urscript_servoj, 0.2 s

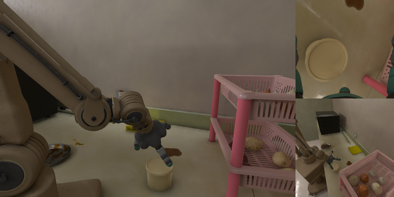R joints 85 -5 139 27 62 18, 148 -386 1059, 44 -44 -79, -41 -87 26, 133, tips 0 -80 120, 70 40 120, -70 40 120. Torso joints 124. Camera -399 -247 1369, 95 -18 -24, -19 -98 0
servoj([1.4904, -0.0831, 2.4212, 0.4712, 1.0801, 0.3142])
rq_move(0)
set_thumb([0.000, -0.080, 0.120])
set_index([0.070, 0.040, 0.120])
set_middle([-0.070, 0.040, 0.120])
set_torso([0.124])

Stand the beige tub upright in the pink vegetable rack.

servoj([1.4874, -0.0704, 2.4592, 0.4028, 1.0272, 0.3670])
